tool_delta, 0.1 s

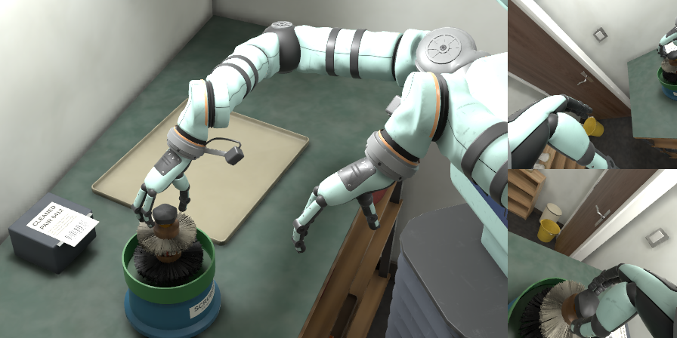R -140 917 973, 0 100 2, -84 1 -54, 48, tips 12 9 104, 17 70 105, 4 70 105. L 106 701 713, 0 100 0, 95 0 30, 81, tips 13 10 103, 18 -89 104, 3 -90 105. Base. Camera 1147, 0 64 76, 100 0 0

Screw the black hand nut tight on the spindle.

R499500500500501447499t500500500i500500500m500499500 L500500500500500500500 B500500500
